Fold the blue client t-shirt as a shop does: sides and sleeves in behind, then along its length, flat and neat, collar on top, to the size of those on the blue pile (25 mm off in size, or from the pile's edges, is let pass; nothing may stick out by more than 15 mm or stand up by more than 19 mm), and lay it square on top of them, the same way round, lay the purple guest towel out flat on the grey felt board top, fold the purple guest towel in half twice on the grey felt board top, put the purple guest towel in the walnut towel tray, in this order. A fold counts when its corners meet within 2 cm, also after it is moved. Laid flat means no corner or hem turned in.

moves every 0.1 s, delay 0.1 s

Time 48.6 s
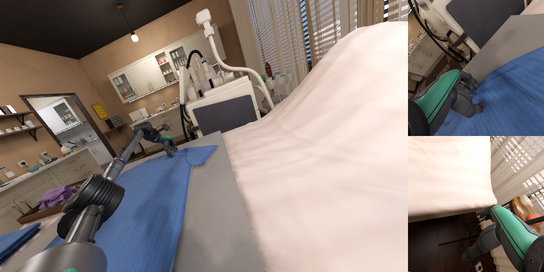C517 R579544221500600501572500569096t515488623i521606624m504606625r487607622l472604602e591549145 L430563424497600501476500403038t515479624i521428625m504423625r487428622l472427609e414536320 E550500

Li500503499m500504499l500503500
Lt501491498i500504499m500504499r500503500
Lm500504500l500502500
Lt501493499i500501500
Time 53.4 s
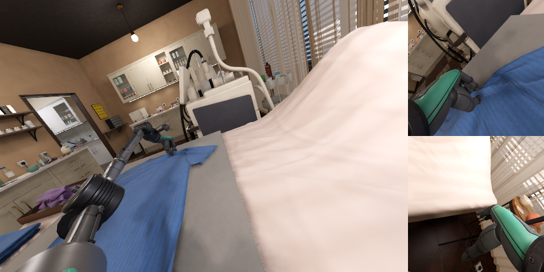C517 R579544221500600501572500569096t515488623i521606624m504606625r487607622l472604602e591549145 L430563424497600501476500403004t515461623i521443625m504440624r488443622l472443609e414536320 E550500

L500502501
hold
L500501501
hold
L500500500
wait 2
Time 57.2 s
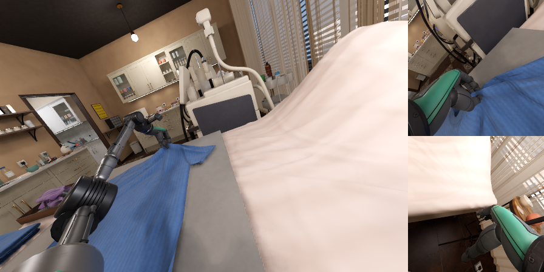C518 R579544221500600500572500569096t515488623i521606624m504606625r487607622l472604602e591549144 L429548418498600503479503402003t516460623i521443624m504441624r488445622l472444609e411534318 E550500

L497476477503497498500
L497478475503497498500
L496481473503497498500
L496483472503497498500
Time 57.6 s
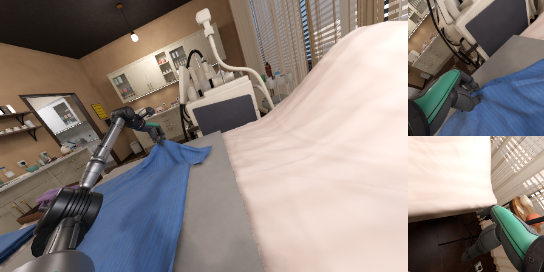C518 R579544221500600500572500569096t515488623i521606624m504606625r487607622l472604602e591549145 L428539409500600509483508402003t516460623i521443624m504441624r488445622l472444609e403535312 E550500

L496485470503498499500
L496488469503498499500e481510482
L495490468503497499500t501491497
L495493468503497499500
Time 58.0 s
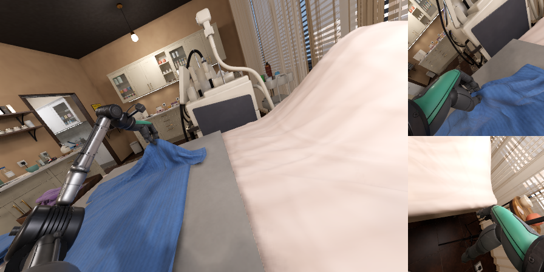C518 R579544221500600500572500569096t515488623i521606624m504606625r487607622l472604602e591549145 L426532397501599514487514402003t516460623i521443624m504441624r488445622l472444609e395538304 E550500

L496494468503498499500
L496494468502498499500
L495494467502498500500
L495495467502498500500
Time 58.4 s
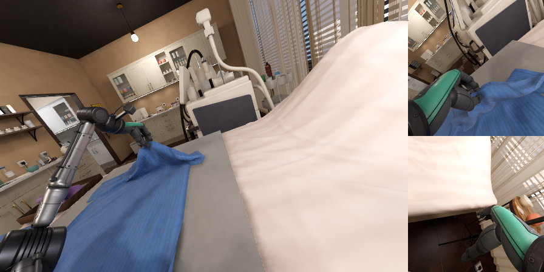C518 R579544221500600500572500569096t515488623i521606624m504606625r487607622l472604602e591549144 L425530384502598519491519402003t516460623i521442625m504441625r488445622l472444609e388542296 E550500

L495496467502498500500
L495496468501498499500
L495497468501498499500e493511484
L495497468502498500500
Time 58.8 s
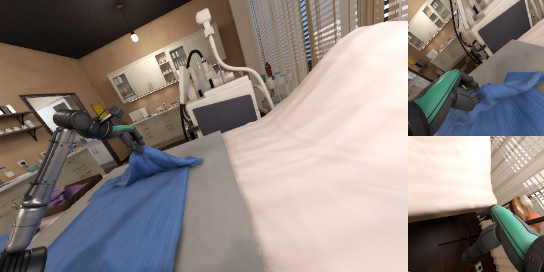C518 R579544221500600500572500569096t515488623i521606624m504606625r487607622l472604602e591549144 L422528370501597522494522403003t516460623i521442625m504441625r488445622l472444609e383545287 E550500

L496499471502498500500
L497499474
L497499480500499500500
L498499487500499500500
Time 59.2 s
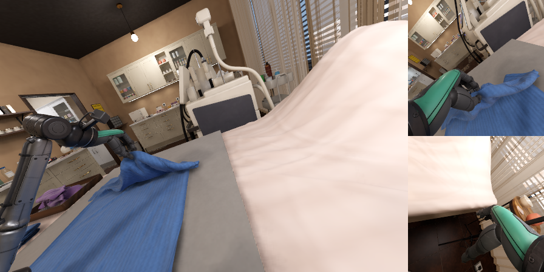C518 R579544221500600500572500569096t515488623i521606624m504606625r487607622l472604602e591549145 L421527358501597525497525403003t515460623i521442625m504441625r488445622l472444609e380550280 E550500

L499499493
hold
hold
hold
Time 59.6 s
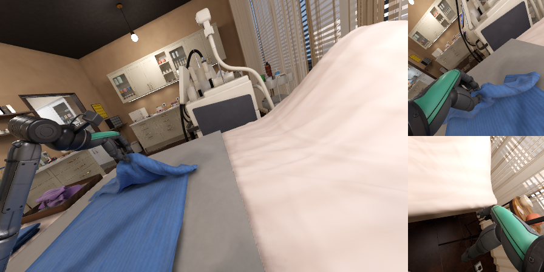C518 R579544221500600500572500569096t515488623i521606624m504606625r487607622l472604602e591549145 L420527355501597526498526403003t515460623i521442625m504441625r488445622l472444609e380550278 E550500

hold
R500499500 L500500500
R500497499e498495498 L500501500
R499494499e497492496
R499491499e496489494
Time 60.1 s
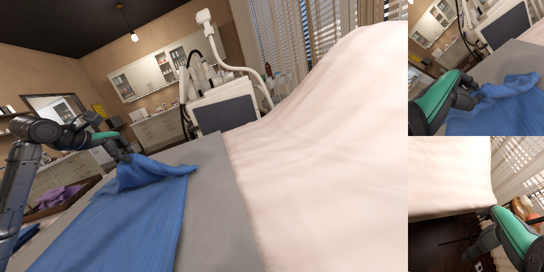C518 R579544221500600500572500569096t515488623i521606624m504606625r487607622l472604602e591549144 L420528355501597525498525403003t515460623i521442625m504441625r488445622l472444609e380551278 E550500

R499490499e495487494 L500500500e497495494
R500489500e495485493 Le496494493
R500487500e494483493 Le495491490
R499485499501500499500e494481493 L500501499e494488487
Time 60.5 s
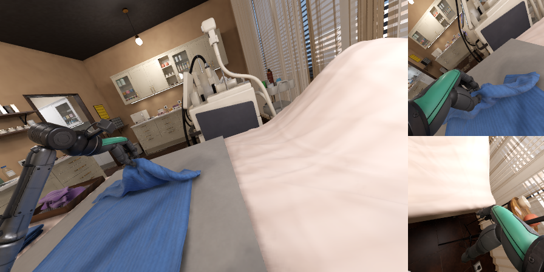C516 R581546222500600501573500569096t515488623i521606624m504606625r487607622l472604602e591550144 L424534358501597526497526403003t515460623i521442625m504441625r488445622l472444609e381554279 E550500

R499482499e494480493 Le493487487
R499481500e494479495 Le494486487
R500479500e492475494 Le493483486
R499480500e492475493 Le492482485
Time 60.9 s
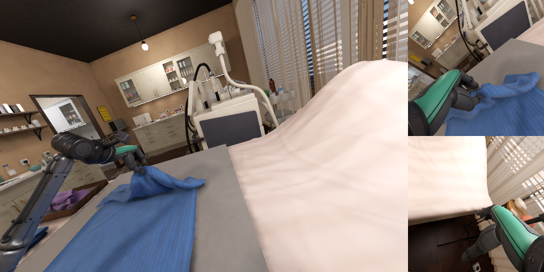C515 R584548225501600501574498568096t515488623i521606624m504606625r487607622l472604602e591551144 L429543362501597525496525403003t515460623i521442625m504441625r488445622l472444609e383558279 E550500

R500479500e493475494 Le493482486
R500478500e494476497 Le493481487
R500478500e495478498 Le493481487
R500478500e495478498 Le494482488
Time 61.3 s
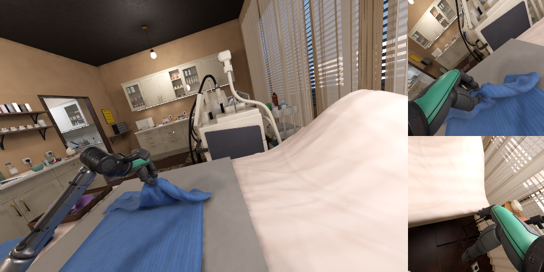C512 R589552228501600501574499567096t515488623i521606624m504606625r487607622l472604602e592554145 L436557368501597525495525403003t515460623i521442625m504441625r488445622l472444609e385564280 E550500

R500478500e494477497 Le494481489
R500479500e493476496 Le493480489
R500479500500500500500e493476496 Le493479490
R500479500e494476497 Le494479490
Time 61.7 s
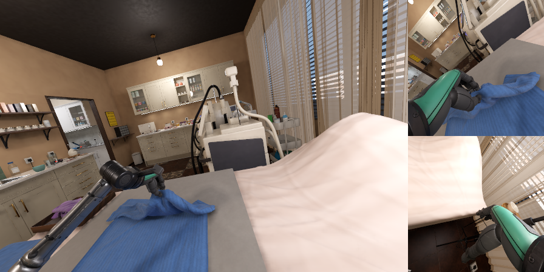C510 R594555232501600501575499566096t515488623i521606624m504606625r487607622l472604602e594557148 L442569373502597525494525404003t515460623i521442625m504441625r488445622l472444609e388568281 E550500

R500480500e494477497 Le494480491
R500481500e494478497 Le495480492
R500481500e494478496 L500499499e495480493
R500482500e494479497 Le495481493
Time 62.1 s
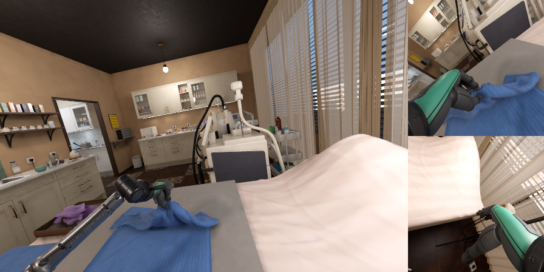C508 R599559236500600501576499565096t515488623i521606624m504606625r487607622l472604602e596559151 L448581378502597525493525404003t515460623i521442625m504441625r488445622l472444609e391571283 E550500

R500484500500500500500e494480496 Le496481494
R500485500e494481496 Le496483495
R500487500e496484498 Le497486496
R501489500e498489500 Le498489497
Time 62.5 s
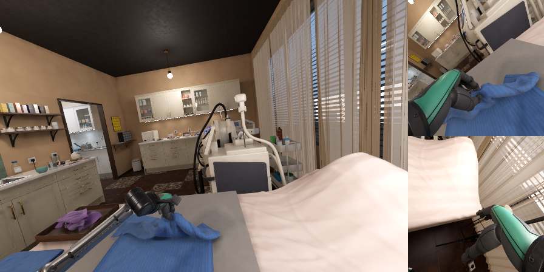C506 R603563239500600501576499565096t515488623i521606624m504606625r487607622l472604602e597562152 L453592382502597525492525404003t515460623i521442625m504441625r488445622l472444609e394575286 E550500

R501491500e499492501 L500499500e498492498
R501492500500500500500e499494501 Le499494498
R500494500e499496502 L500498500
hold
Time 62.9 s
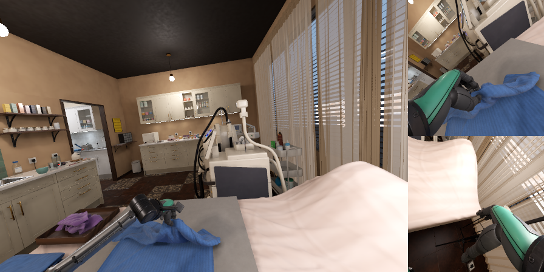C505 R606564241500600501576499565096t515488623i521606624m504606625r487607622l472604602e598563154 L455597384502597525492525404003t515460623i521442625m504441625r488445622l472444609e395576287 E550500

hold
R500500500
hold
hold
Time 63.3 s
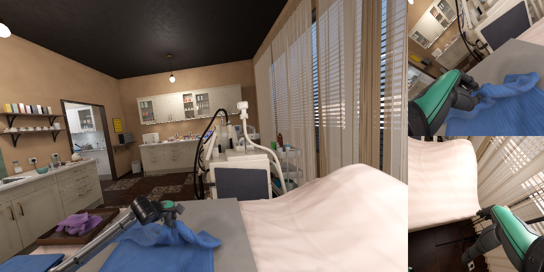C505 R606565241500600501576499565096t515488623i521606624m504606625r487607622l472604602e598564154 L456598384502597525492525404003t515460623i521442625m504441625r488445622l472444609e395576287 E550500

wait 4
R500499500 L501499500
L502499500 B500500501
L503499501500501500500 B500500502
L504499501 B499500504
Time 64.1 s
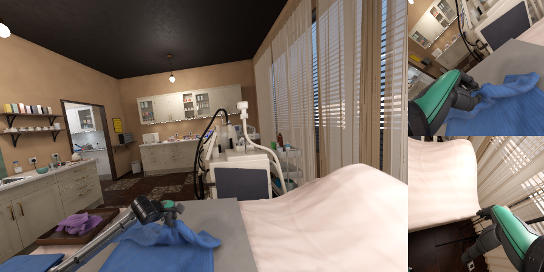C505 R606564241500600501576499565096t515488623i521606624m504606625r487607622l472604602e598564154 L456598384502597525492525404003t515460623i521442625m504441625r488445622l472444609e395576287 E550500

L506499502500501500500 B499499505
L508499502501501500500 B499499506
L510499502501502500500 B499499507
L511499502500502500500 B499500509
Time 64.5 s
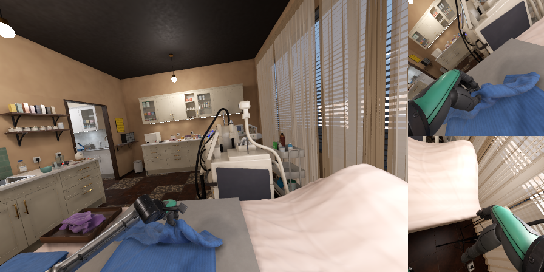C505 R606564241500600501576499565096t515488623i521606624m504606625r487607622l472604602e598564154 L458598385502597526491526404003t515460623i521442625m504441625r488445622l472444609e396575289 E550500

L512500504500502500500 B498500510
L513500504500502499500 B498499511
L515500504500502499500 B498499512
L516498503500503500500 B498499514
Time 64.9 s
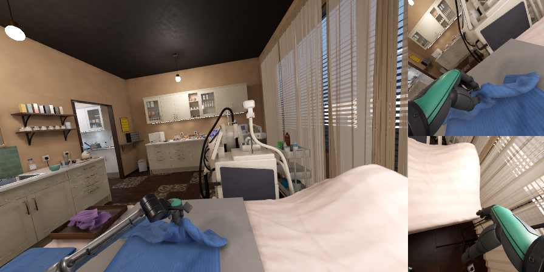C505 R606564241500600501576499565096t515488623i521606624m504606625r487607622l472604602e598564154 L463598386503597526488526404003t515460623i521442625m504441625r488445622l472444609e397574293 E550500

L519499504500503500500e506497515 B498499514
L519500504500503500500e506497515 B498498515
L520499504500503500500e507494517 B497499516
L522499504500504500500e507493517 B497499518
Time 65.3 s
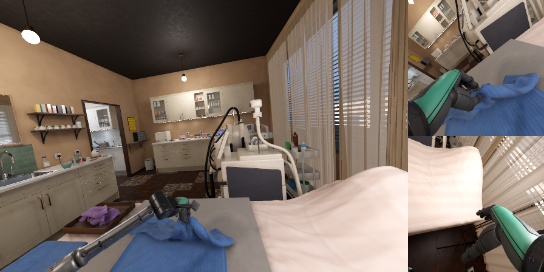C505 R606564241500600501576499565096t515488623i521606624m504606625r487607622l472604602e598564154 L471598388505597525484526405003t515460623i521442625m504441625r488445622l472444609e399572299 E550500

L523498504500504500500e508493518 B497499519
L524500504500504500500 B497498519
L526500504500504500500 B497498520
L526499504501504499500 B497498521
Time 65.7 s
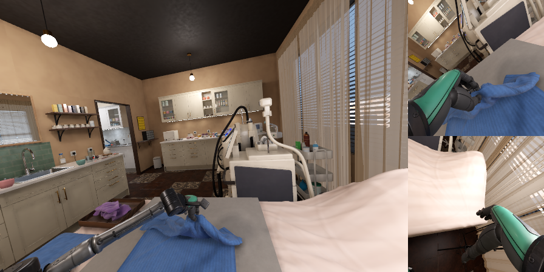C505 R606565241500600501576499565096t515488623i521606624m504606625r487607622l472604602e598564154 L481598390505597525478525406003t515460623i521442625m504441625r488445622l472444609e402569307 E550500

L527499503500504500500 B497498522
L528499503500504500500 B496498522
L529499503500505500500 B496498523
L530499502500505499500 B496498524
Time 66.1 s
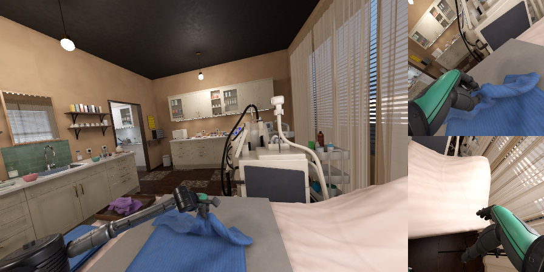C505 R606565241500600501576499565096t515488623i521606624m504606625r487607622l472604602e598564154 L492598391507597525473525407003t515460623i521442625m504441625r488445622l472444609e407563315 E550500

L530500501500505499500 B496498524
L531500501500505500500 B496498524
L532500501500505500500 B496498525
L532499500501505500500 B496498525
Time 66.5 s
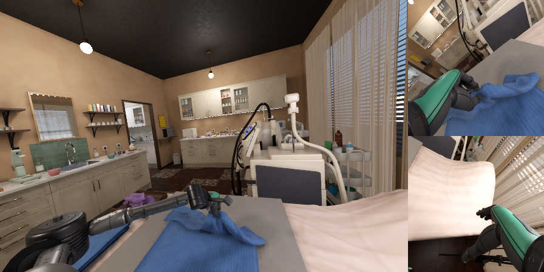C505 R606565241500600501576499565096t515488623i521606624m504606625r487607622l472604602e598564154 L505598392509597524466525409003t515460623i521442625m504441625r488445622l472444609e413555324 E550500

L532498499501505500500 B496498526
L532499499500505500500 B496498526
L533499499500505499500e526480515 B496498526
L533499498500505500500e527479512 B496498526
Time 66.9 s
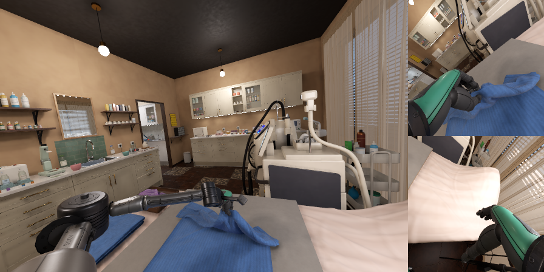C505 R606565241500600501576499565096t515488623i521606624m504606625r487607622l472604602e598564154 L519598392510597523460526412003t515460623i521442625m504441625r488445622l472444609e423547331 E550500

L533499497500505500500e529480511 B496498526
L532500496500505500500e529483510 B496498526
L532499496500505499500 B496498526
L533498495500506499500 B496498526
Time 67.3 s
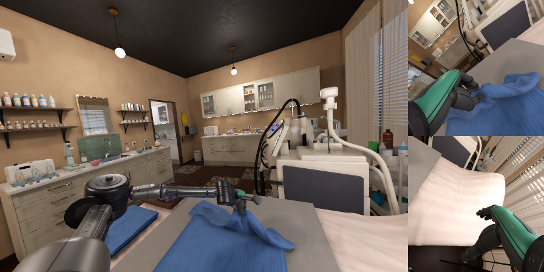C505 R606565241500600501576499565096t515488623i521606624m504606625r487607622l472604602e598564154 L533598391512597522453525415003t515460623i521442625m504441625r488445622l472444609e435539336 E550500

L532499495500505500500 B496498526
L531499494501505500500 B496498525
L531499493500505500500 B496498525
L531500493500505500500e526491502 B496498524
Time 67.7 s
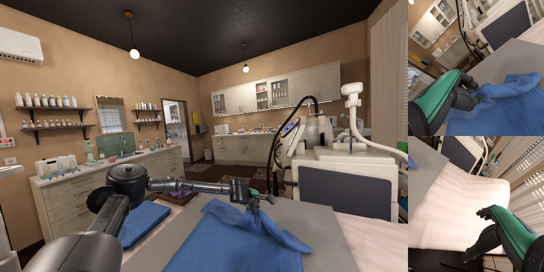C505 R606565241500600501576499565096t515488623i521606624m504606625r487607622l472604602e598564154 L547598389514597522447526419003t515460623i521442625m504441625r488445622l472444609e446535339 E550500

L530499493500505500500e526491501 B496498524
L529499493500505499500e525495501 B497498524
L528499492500505499500e523496500 B497498523
L527500492500504500500 B497498522
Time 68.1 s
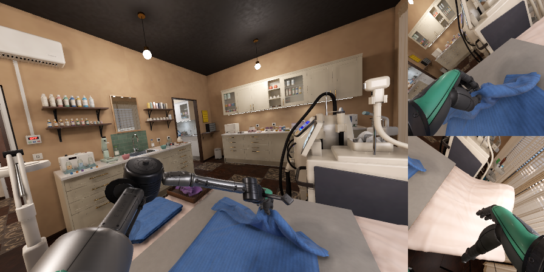C505 R606564241500600501576499565096t515488623i521606624m504606625r487607622l472604602e598564154 L559598386515597520441525423003t515460623i521442625m504441625r488445622l472444609e457532339 E550500

L526500491501504500500 B496498522
L525498491501504500500 B496498522
L524499492500504500500 B497499520
L523499492500504499500 B497499519
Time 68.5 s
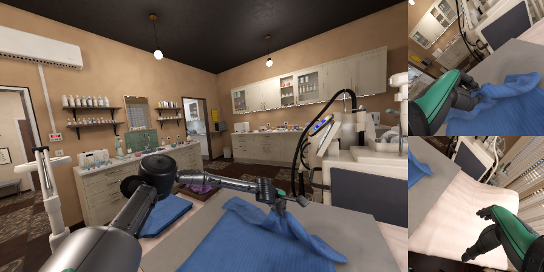C505 R606565241500600501576499565096t515488623i521606624m504606625r487607622l472604602e598564154 L570598382516597520437526427003t515460623i521442625m504441625r488445622l472444609e467531339 E550500

L522500492500504499500 B497499518
L520500492500503500500 B497498518
L520498491500503500500e518498496 B498498517
L519499491500503500500e517498496 B498499516
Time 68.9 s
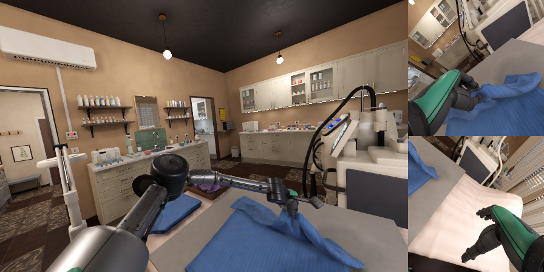C505 R606564241500600501576499565096t515488623i521606624m504606625r487607622l472604602e598564154 L580598379518597519433526430003t515460623i521442625m504441625r488445622l472444609e474531338 E550500

L517499492500503500500e515499496 B498499514
L515501494500503500500 B497499513
L514498494 B498499513
L512499493500502499500 B498499512
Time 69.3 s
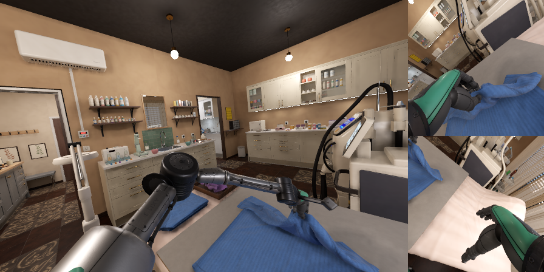C505 R606564241500600501576499565096t515488623i521606624m504606625r487607622l472604602e598564154 L587598375518597518430525433003t515460623i521442625m504441625r488445622l472444609e481531336 E550500

L511499494500502499500 B498499510
L510501496500502500500 B498499508
L509499496 B499500507
L507499496500501500500 B499500507
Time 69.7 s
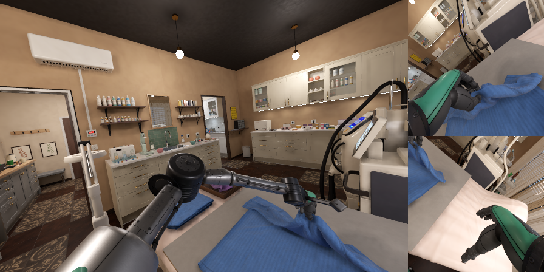C505 R606565241500600501576499565096t515488623i521606624m504606625r487607622l472604602e598564154 L592598373519597517428526435003t515460623i521442625m504441625r488445622l472444609e484532335 E550500

L505499497500501500500 B499500506
L504500498 B500499504
L503499498500501500500 B500500502
hold
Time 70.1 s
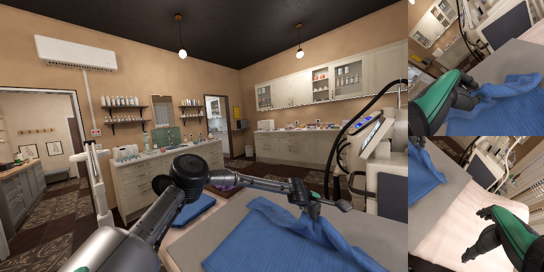C505 R606564241500600501576499565096t515488623i521606624m504606625r487607622l472604602e598564154 L595598372520597517427526436003t515460623i521442625m504441625r488445622l472444609e487532335 E550500

hold
L499499500
hold
hold
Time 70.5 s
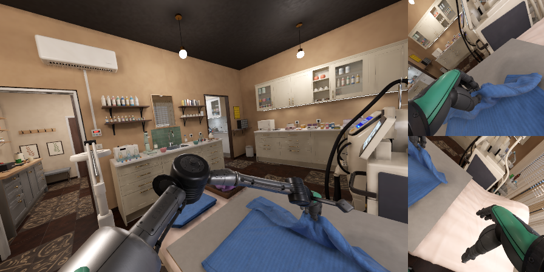C505 R606564241500600501576499565096t515488623i521606624m504606625r487607622l472604602e598564154 L595598372520597517427526437003t515460623i521442625m504441625r488445622l472444609e487532335 E550500

E499502
E484518
E457548
E426583
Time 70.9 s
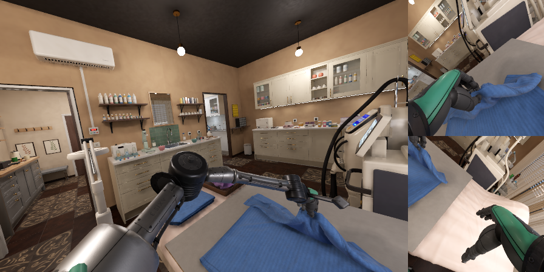C507 R606564244500600501574499567096t515488623i521606624m504606625r487607622l472604602e600563157 L591597374519597517429526435003t515460623i521442625m504441625r488445622l472444609e484532334 E548502

E400610
E389623
E394617
E416593
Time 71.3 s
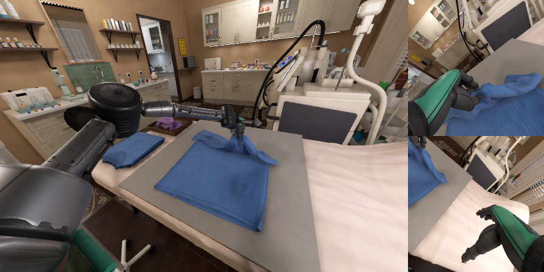C534 R592554285500600501543499590096t515488623i521606624m504606625r487607622l472604602e621553202 L529587399511597523459526412003t515460623i521442625m504441625r488445622l472444609e445522321 E526527

E448557
hold
hold
hold
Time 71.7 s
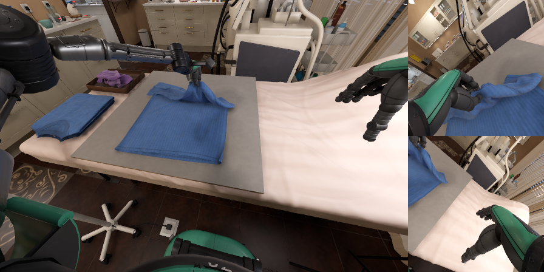C550 R577549307500600501521499598096t515488623i521606624m504606625r487607622l472604602e624548233 L490582404505597525480526405003t515460623i521442625m504441625r488445622l472444609e426517309 E512542

hold
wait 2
R494503501
R487507503r500498500l500499501
R479512505t500505501i500498501m500499500e497501512
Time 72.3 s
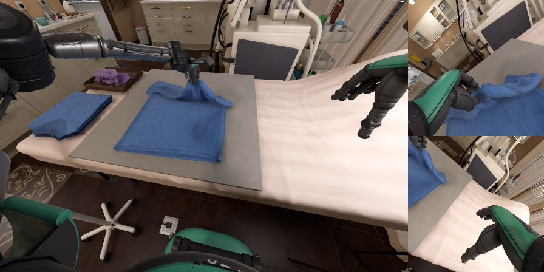C550 R575550308500600501521499598096t515488623i521606624m504606625r487607622l472604602e624548234 L489582404505597525481526405003t515460623i521442625m504441625r488445622l472444609e426516308 E512542

R473516506t500502501m500498500e495501516
R466520507t500506502i500495501m500496500r500499500l500499501e490508524
R462523508t500501501i500497501m500498500r500498500e486510529
R460523509t500504501r500497500l500498501e484511530
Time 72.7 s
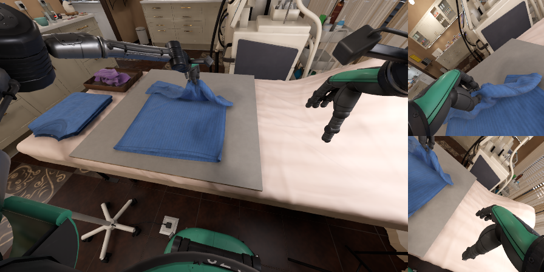C550 R563557311500600501521499598095t515493624i521601625m504603625r488604622l472603603e621550242 L489582404505597525481526405003t515460623i521442625m504441625r488445622l472444609e426516308 E512542

R460523509t500501500i500498500m500497500l500498501e482508530
R459524509t500502500i500498500m500499500r500497500e480509530
R460525509t500510502i500495501m500497500r500496500l500499501
R460524509t500502500i500498500m500496500
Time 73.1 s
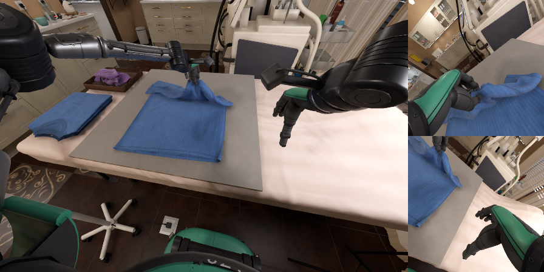C550 R547567315500600500521500598091t515495625i521599626m504602625r488600622l472598605e613554255 L489582404505597525481526405003t515460623i521442625m504441625r488445622l472444609e426516308 E512542

R460524508t500506501i500496500m500497500r500496500l500498501
R460524508t500493498i500502499m500498500r500498500l500499500
R460524508t500498498i500498499m500495500r500496500l500498501
R461524508t500499499i500497500l500498501
